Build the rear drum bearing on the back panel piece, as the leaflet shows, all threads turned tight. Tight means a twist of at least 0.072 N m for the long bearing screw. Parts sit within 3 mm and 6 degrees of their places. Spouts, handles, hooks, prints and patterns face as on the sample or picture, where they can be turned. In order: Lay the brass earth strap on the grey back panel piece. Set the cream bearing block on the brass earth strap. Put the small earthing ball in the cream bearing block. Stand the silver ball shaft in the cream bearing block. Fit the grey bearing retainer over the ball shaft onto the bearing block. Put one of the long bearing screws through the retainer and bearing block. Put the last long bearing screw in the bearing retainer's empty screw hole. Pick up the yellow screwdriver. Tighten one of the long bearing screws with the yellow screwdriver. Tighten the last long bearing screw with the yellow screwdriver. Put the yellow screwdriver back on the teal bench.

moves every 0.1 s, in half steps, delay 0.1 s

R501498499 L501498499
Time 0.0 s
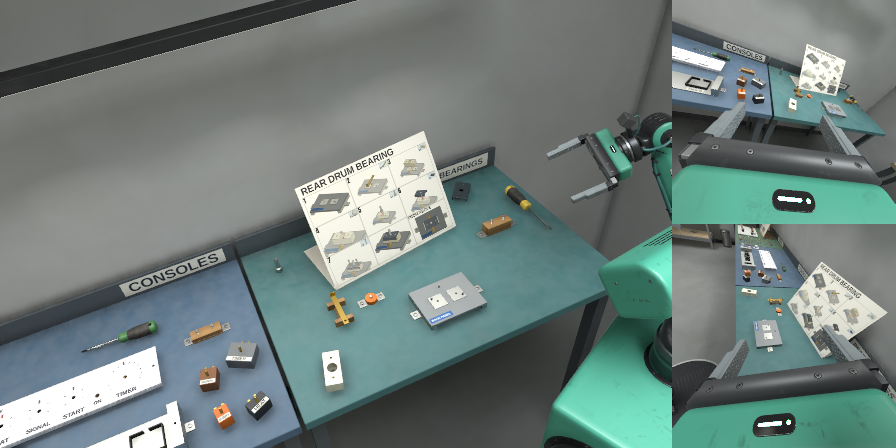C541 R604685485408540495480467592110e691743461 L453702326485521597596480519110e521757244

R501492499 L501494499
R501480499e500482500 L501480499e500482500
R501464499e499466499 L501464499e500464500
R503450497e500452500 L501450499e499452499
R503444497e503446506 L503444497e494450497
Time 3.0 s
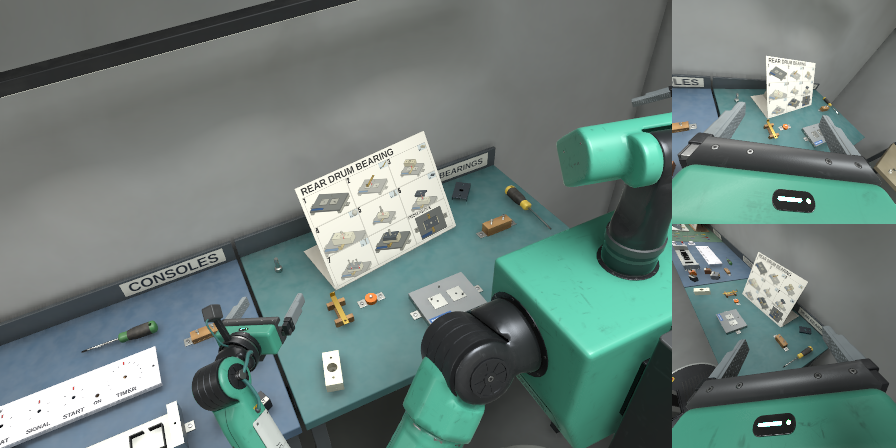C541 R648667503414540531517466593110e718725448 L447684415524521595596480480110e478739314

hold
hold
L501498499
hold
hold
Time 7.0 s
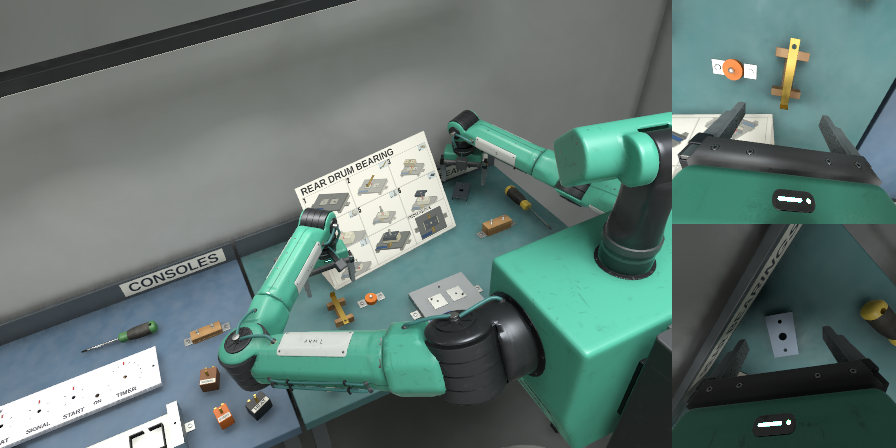C541 R568755580504599510594500466110e626703502 L465750479500600500406500465110e437697390

hold
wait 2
R504496496 L504496498
R505496494 L504494498
hold
hold
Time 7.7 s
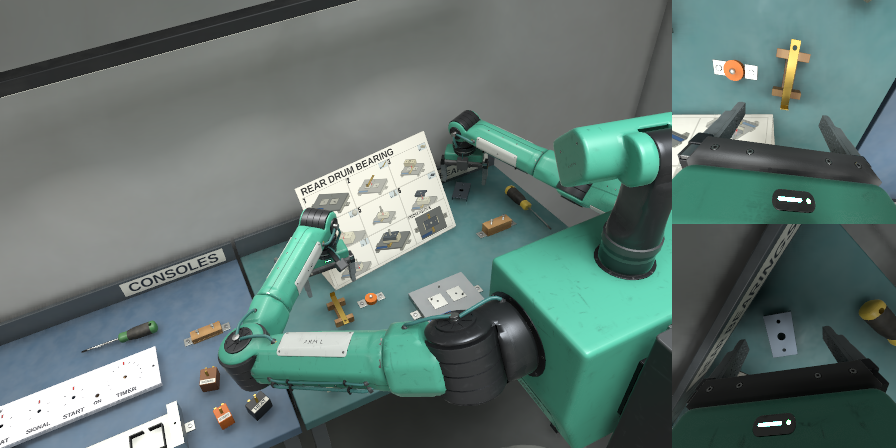C541 R569755580504599510594500466110e626703502 L465750479500600500406500465110e437697390

hold
L499518501501498501460
L497536503501496501460
L499542501500498500460
L500534500500500500460
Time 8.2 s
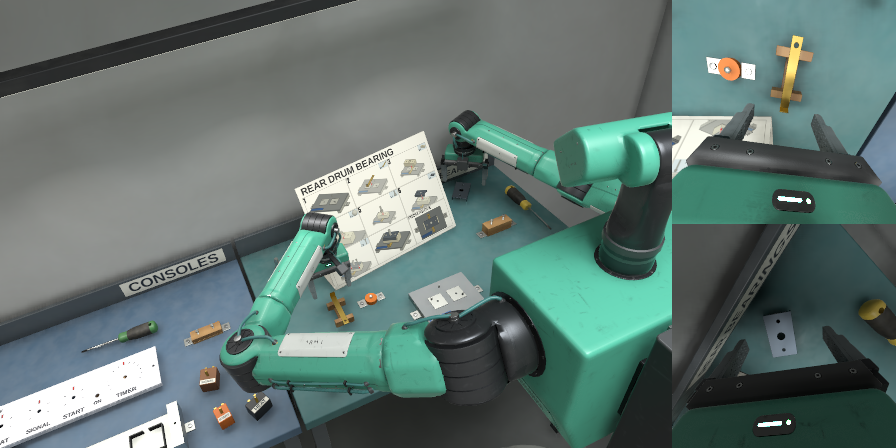C541 R569755580504599510594500466110e627704502 L465754479500600500407500463074e438698390

L501522499500500500465
L503510500
L503502500
hold
hold
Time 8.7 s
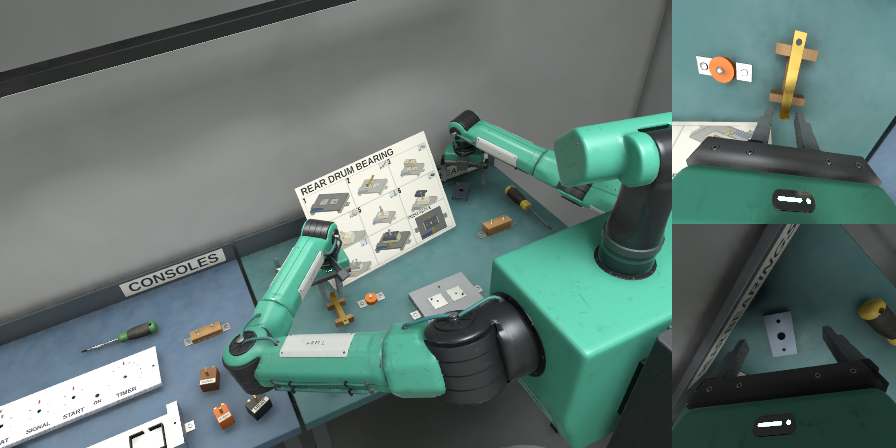C541 R569755580504599510594500466110e627704502 L465759480500600500407500463032e438700390

L501498496501500501468
hold
hold
hold
L510480495500498500500
L519462493500492500500
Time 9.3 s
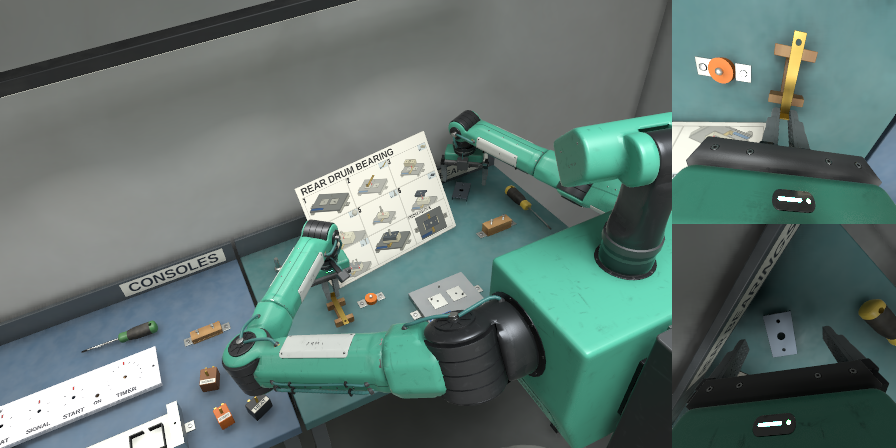C541 R569755580504599510594500466110e627704502 L465759479500600501407500463013e438700389

L536458490500470500500
L553468486500446500500
L567478482500426500500
L571484481499416499500
L574488481499412499500
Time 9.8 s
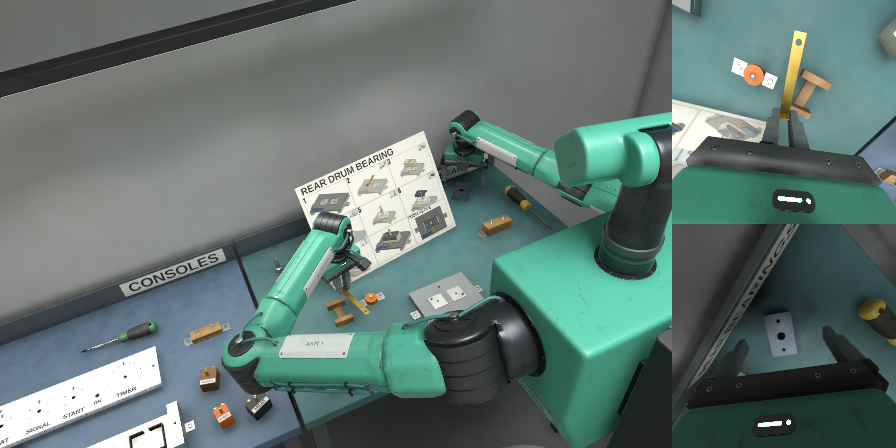C541 R569755580504599510594500466110e627704502 L475751476500600501425500434013e438700390

L575492479497410500500
L575494479499410501500
L575494479499410501500
L575494479500410500500
L575494479500410500500
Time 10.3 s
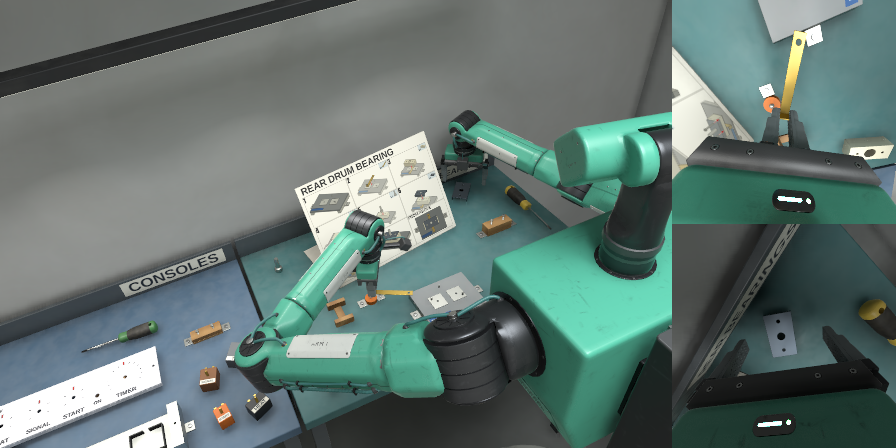C541 R569755580504599510594500466110e627704502 L494750472500600500495500400013e443706394

L574496478500410500500e523522529
L574494481500410500500e520508534
L574494481499410499500e516496539
L575494479499412499500e518492543
L574494478499412501500e521496546
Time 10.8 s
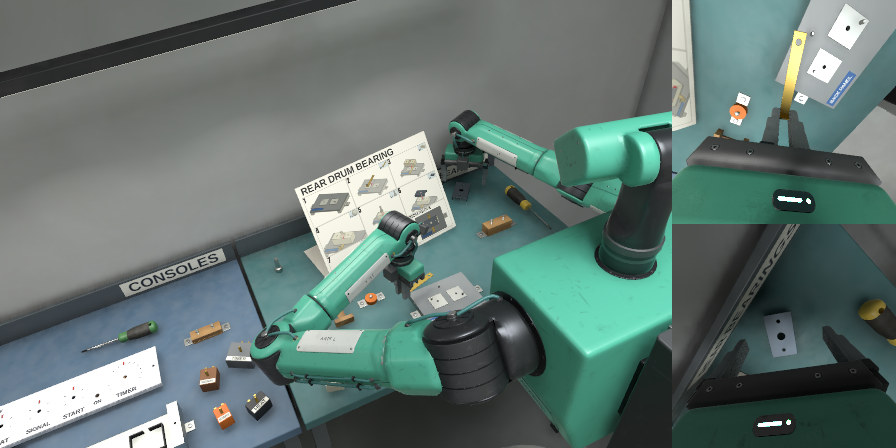C541 R569755580504599510594500466110e626703502 L513749467500600501569501427013e448711402

L574494478499410501500e522494547
L575496479500410500500e527494548
L573498482500412500500e528496547
L566502481500420500500e528494544
L556506483499430499500e526498537
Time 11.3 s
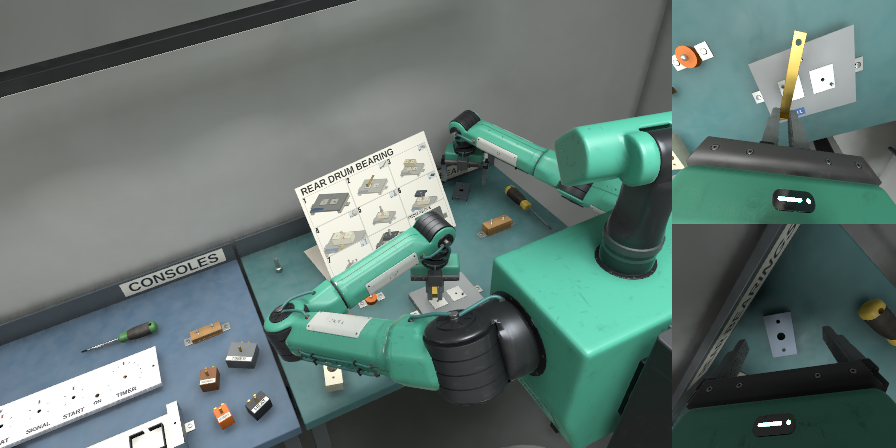C541 R569755580504599510594500466110e626703502 L532748462500600501600500498013e454709414

L547510486499448499500e526508528
L540514488500466500500
R501496499 L528516490500484500500
L517516493500494500500
L506512497
